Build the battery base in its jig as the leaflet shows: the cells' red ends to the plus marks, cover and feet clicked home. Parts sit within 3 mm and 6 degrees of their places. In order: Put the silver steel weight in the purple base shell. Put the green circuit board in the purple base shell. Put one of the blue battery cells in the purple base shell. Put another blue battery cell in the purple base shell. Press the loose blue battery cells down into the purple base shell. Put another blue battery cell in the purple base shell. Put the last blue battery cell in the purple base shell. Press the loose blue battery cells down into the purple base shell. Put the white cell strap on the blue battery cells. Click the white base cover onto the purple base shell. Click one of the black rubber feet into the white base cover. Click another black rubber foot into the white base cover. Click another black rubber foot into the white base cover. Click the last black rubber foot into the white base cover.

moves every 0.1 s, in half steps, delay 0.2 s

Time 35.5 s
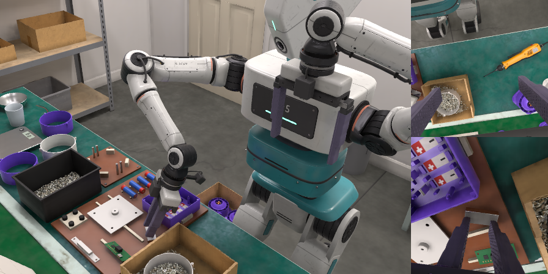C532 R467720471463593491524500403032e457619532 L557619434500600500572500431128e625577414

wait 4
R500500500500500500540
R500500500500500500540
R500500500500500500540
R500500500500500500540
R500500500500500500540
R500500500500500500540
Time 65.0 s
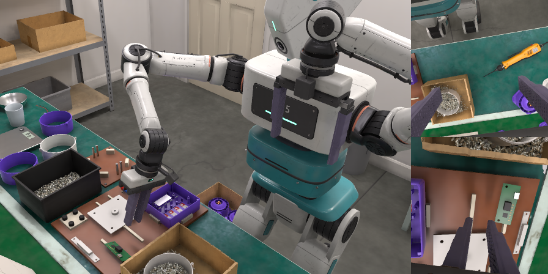C532 R455711468474596486433472432024e454620545 L557619433500600500572500431128e625578414

R493522480
hold
hold
hold
R496518495e501502489
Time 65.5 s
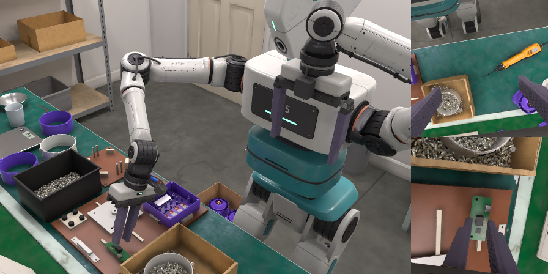C532 R450715456475593475433464435024e454624542 L557619434500600500572500431128e625578414

R491536492500498500500
R491534492
R494522494
R497508496
hold
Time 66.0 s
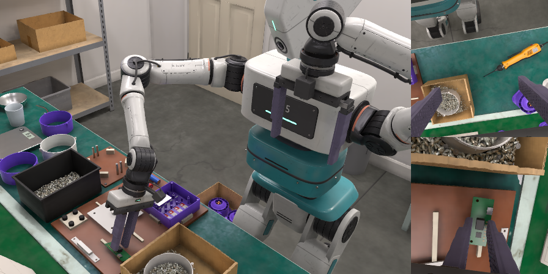C532 R449721455475593474434464434024e454626540 L557619433500600500572500431128e625577414

hold
R500500500500500500476
hold
hold
hold
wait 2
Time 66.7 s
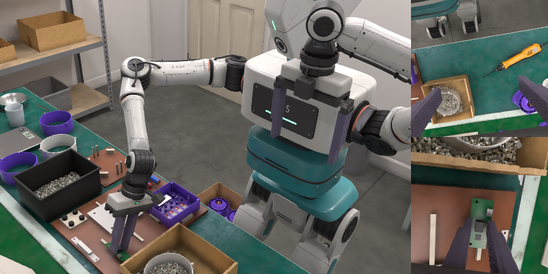C532 R448722455475593474434464434023e454627539 L557619433500600500572500431128e625577414

hold
hold
R500466500
R502434505499506497500
R513424530497532494500
R527432559493560487500
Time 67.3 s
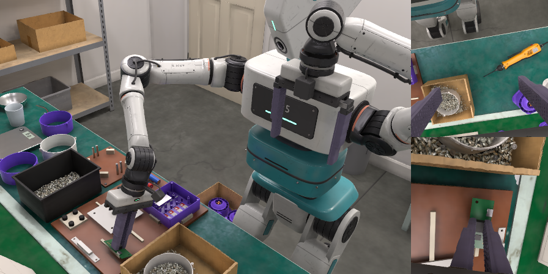C532 R448719454475593474434464434013e454626540 L557619433500600500572500431128e625577414

R538456583493574484500e498476556
R547484600495580481500e499488559
R552496607497580477500e500498564
R554496608499580477500e502504565
R556496609501580473500e507504568
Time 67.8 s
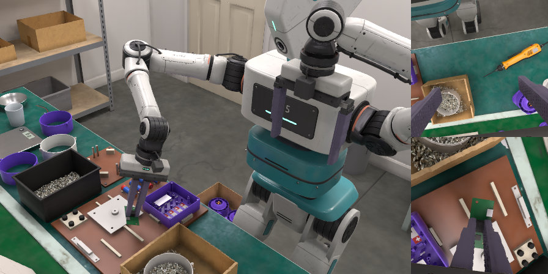C532 R458704475475595483404473488013e454619553 L557619433500600500572500431128e625578414

R557500608504580472500
R553518598505578471500
R545540583507572472500
R529554551506546481500
R511556518502516492500
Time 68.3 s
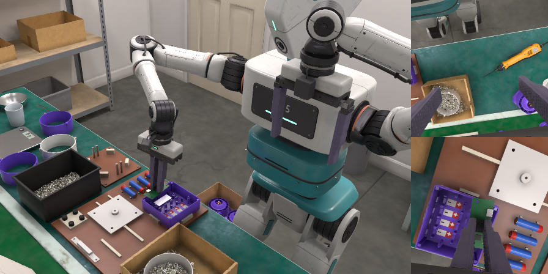C532 R472706503493600497418496557013e456622574 L557619434500600500572500431128e625577414

R501536503
R500512500500500500500
hold
hold
R499500497501500498500
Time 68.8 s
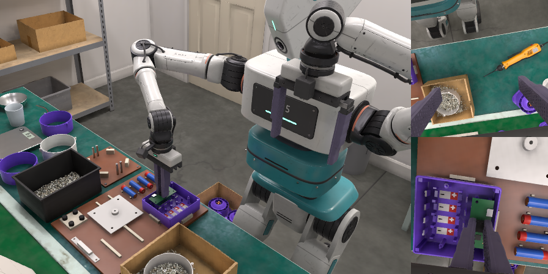C532 R475715507499600500427500568013e457627577 L557619434500600500572500431128e625577414

R497502496
R499506497
R500510500
R500512500
R500512500
R500510500
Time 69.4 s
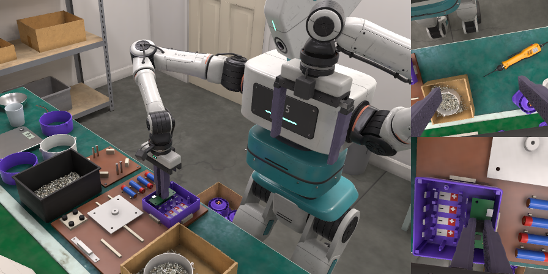C532 R474717507500600500427500568013e456627576 L557619433500600500572500431128e625577414

R500512500
hold
hold
hold
hold
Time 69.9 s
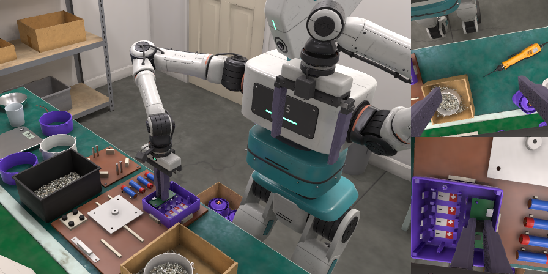C532 R474719507500600500427500568013e456628575 L557619434500600500572500431128e625577414

R500500500500500500514
R500500500500500500506
hold
hold
hold
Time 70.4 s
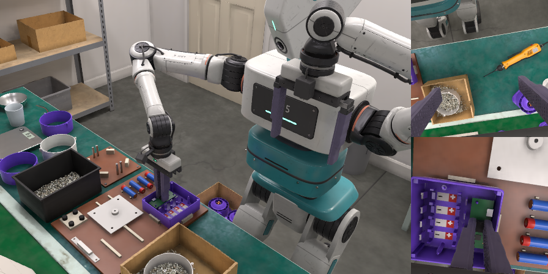C532 R475719507500600500427500568021e456628575 L557619433500600500572500431128e625577414

hold
R500496500
R500472500
R499448502500506500504
R491444511500536500500e509480528
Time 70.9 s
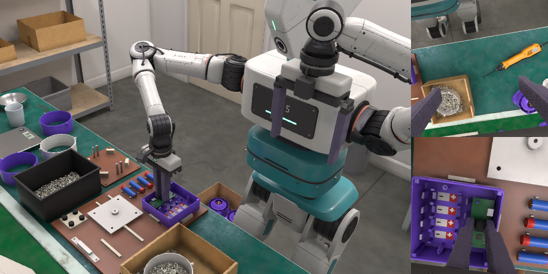C532 R475718507500600500427500568019e456628575 L557619433500600500572500431128e625577414

R483456522500568500500e514484536
R476478535501584498500
R471498543501590498500
R466508548502594501500
R468512549502594501500
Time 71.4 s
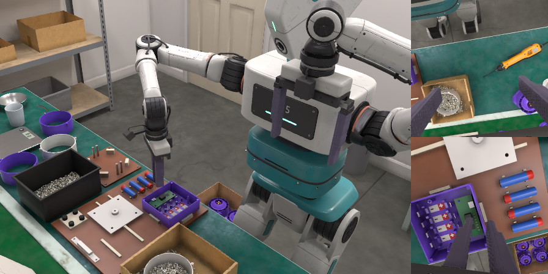C532 R470707512500600500471501596023e460625584 L557619433500600500572500431128e625578414

R469514547502594501500
R468516544502590501500
R478524531500572500500
R487532518500550500500
R493522508502526501500
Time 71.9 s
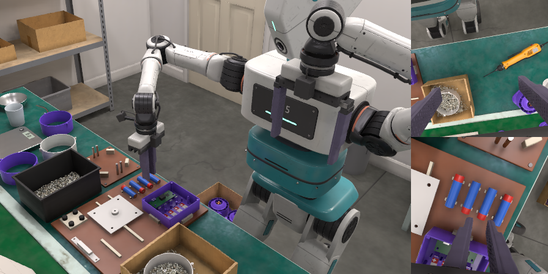C532 R462711525500600500555500584023e467630598 L557619434500600500572500431128e625578414

R499508502
hold
R500500500500500500500
R500504500
R502522501500498500500
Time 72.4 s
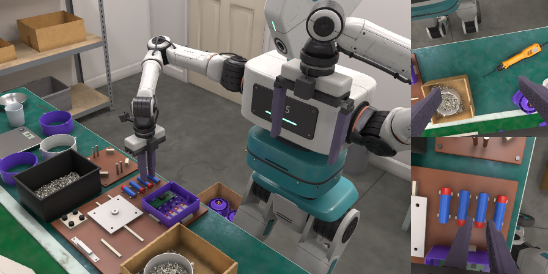C532 R461715527500600500568500573023e468631599 L557619433500600500572500431128e625578414

R503540502
R502536501
R500522500
R500510500
hold
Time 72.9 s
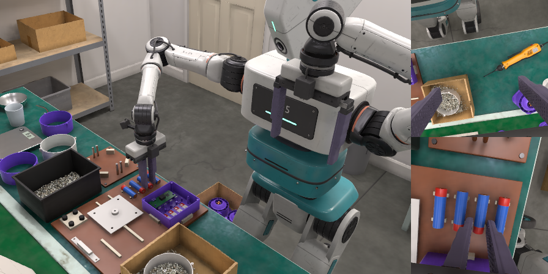C532 R461722527500600501568499573023e467632598 L557619433500600500572500431128e625578414

hold
R500500500499500502477
hold
hold
hold
hold
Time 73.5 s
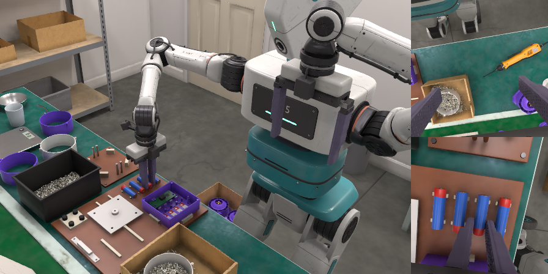C532 R461723527499600500568500573017e467632598 L557619433500600500572500431128e625578414

hold
R502472501
R503446499501494498500
R506446494500462500500
R510458490500430500500
R520472484500412500500e492490489
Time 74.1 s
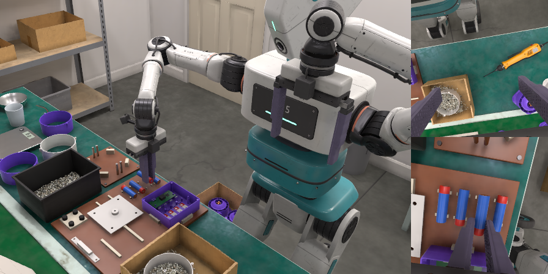C532 R461717527500600500566500575017e468632600 L557619434500600500572500431128e625578414

R528482479500404500500e487486481
R532490476500400500500e484486475 Le501498498
R533496475500400500500
R534498473500402500500
R534498473499402497500
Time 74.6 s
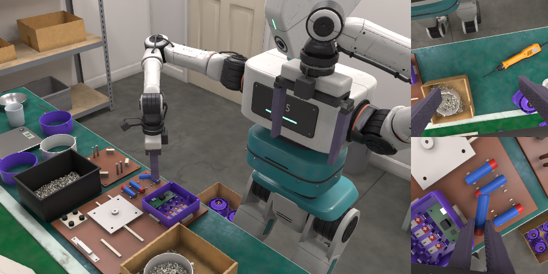C532 R468709521499600500481500598017e466629596 L557619433500600500572500431128e625577414

R534498476499402497500e485488466
R534500476500402500500
R534498473499402502500
R534498473498400499500
R533500475499400497500e486490460
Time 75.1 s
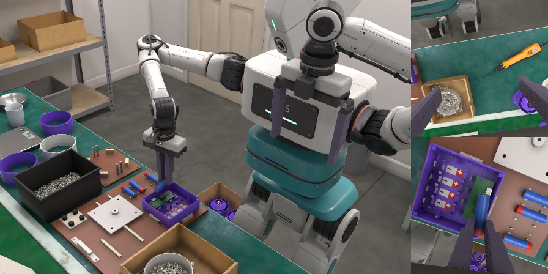C532 R478709514500600500409500541017e461626587 L557619433500600500572500431128e625577414

R534500476500402500500e485482453
R533504475500402500500
R529512477500406500500
R519526486498428499500
R508532493498456499500
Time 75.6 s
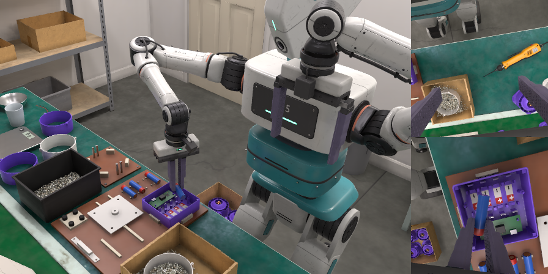C532 R486709508500600500409500458017e456623574 L557619433500600500572500431128e625577414

R503522499500480500500
R500508500500494500500
hold
hold
R500508500
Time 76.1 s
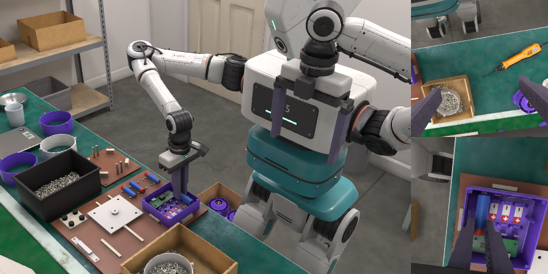C532 R489715506500600500432500427017e455625569 L557619433500600500572500431128e625577414

R501518503
R501520503
R500516500
hold
hold
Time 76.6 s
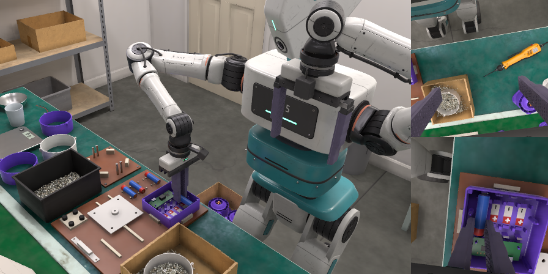C532 R489719506500600500432500427017e455627569 L557619433500600500572500431128e625577414

hold
R500500500502500501514
R500500500502500501506
hold
hold
hold
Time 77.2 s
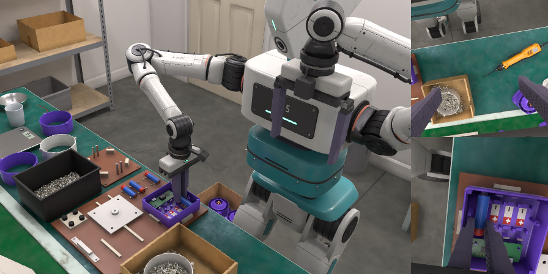C532 R489719506500600500432500427017e454627568 L557619433500600500572500431128e625577414

hold
R497482501
R495450504e506476517
R479440525e515480559
R452460558e532500607
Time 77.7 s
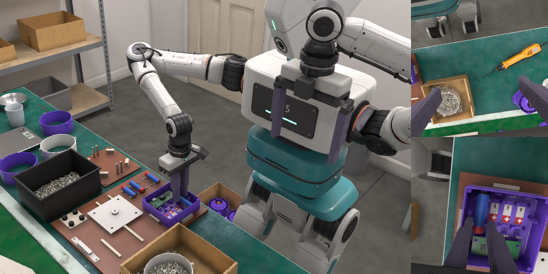C532 R488716506500600500432500427023e455627568 L557619433500600500572500431128e625577414

R431484583
R421500591
R420510593
R419512595
R433518579
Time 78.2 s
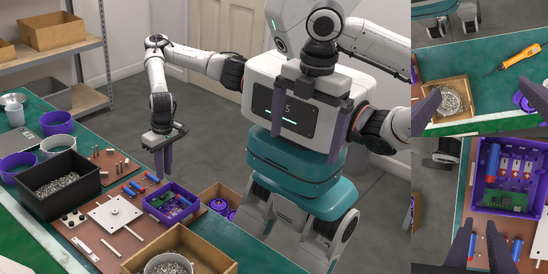C532 R472709525500600499432500427023e466629596 L557619434500600500572500431128e625577414

R457530552
R476530526502500501500
hold
hold
hold
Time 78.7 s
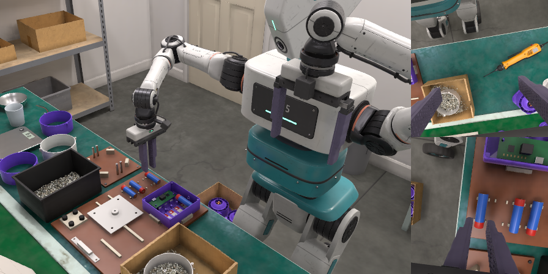C532 R460715539500600500432500427023e479635611 L557619433500600500572500431128e625577414

R500522500
R500544500
R500538500
R500522500
R500510500
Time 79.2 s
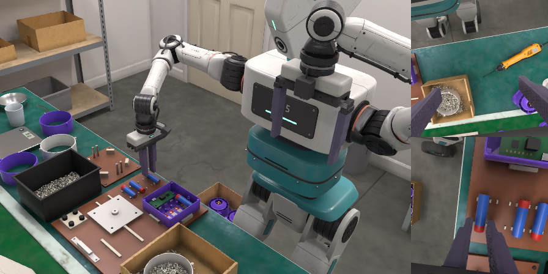C532 R460721540500600500432500427023e478634610 L557619433500600500572500431128e625577414

hold
hold
R501500498500502500477
hold
R500500500
hold
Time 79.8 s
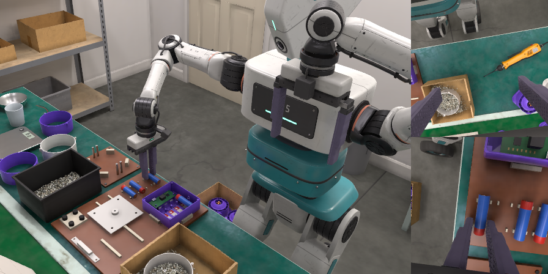C532 R460723540500600500431500427023e477634609 L557619434500600500572500431128e625577414

hold
hold
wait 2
R502470501
R503440495
R515432469
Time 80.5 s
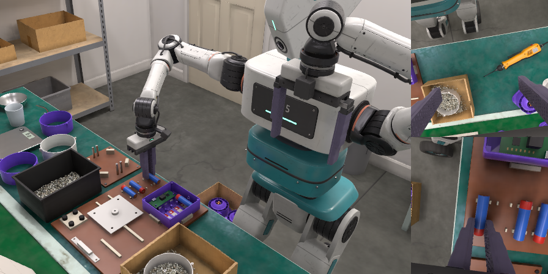C532 R460723539500600500431500428017e477634609 L557619433500600500572500431128e625577414

R529442441
R538466416
R545490404
R548500398e432464388
R550500399e443462381
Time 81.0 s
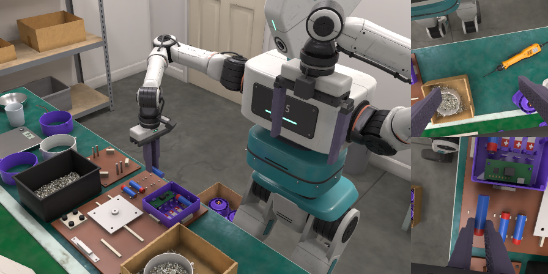C532 R466708528500600501431500428017e470631602 L557619434500600500572500431128e625577414

R549502401
R545510408
R530528439
R512542475
R501530494
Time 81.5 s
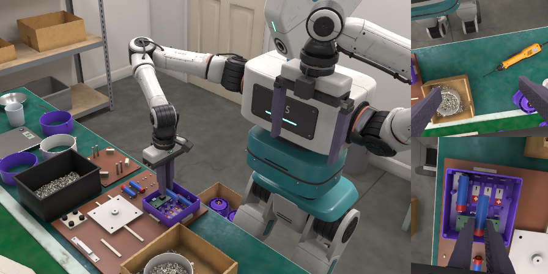C532 R479709501500600501431501428017e455623569 L557619433500600500572500431128e625578414

hold
hold
R500500500
R500502500
R501510498500498500500
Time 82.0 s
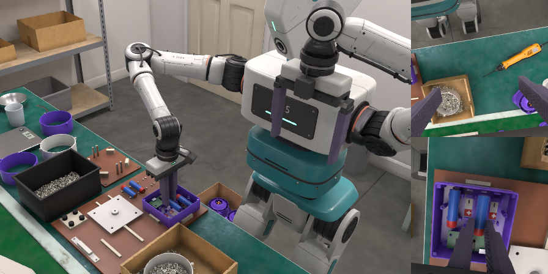C532 R480715497500600500431500428017e454625564 L557619433500600500572500431128e625578414

R501520498
R501520498
R500514500
R500508500
hold
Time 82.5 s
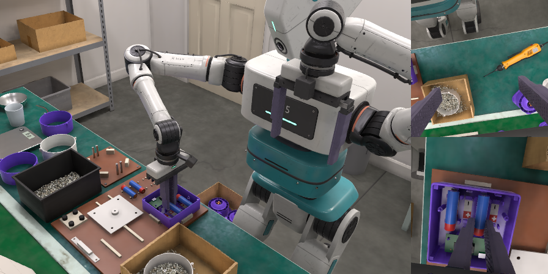C532 R481718497500600500432500427017e454627562 L557619433500600500572500431128e625578414

hold
R500502500502500501525
hold
hold
hold
